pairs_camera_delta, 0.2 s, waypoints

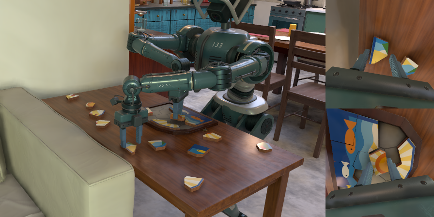R 63 24 1524, -5 94 35, -40 30 -86, 37. L -113 118 1288, -5 93 36, 80 -19 58, 53. Base. Camera 605, 5 -93 -35

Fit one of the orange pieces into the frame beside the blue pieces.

R: position x=+0 y=+7 z=+2 rotation rx=+0.3 ry=-0.9 rz=-0.2 grip=-5 | L: position x=-2 y=+5 z=+3 rotation rx=+0.3 ry=+0.6 rz=+0.2 | base forward=+1 left=-1 turn_left=+0.0
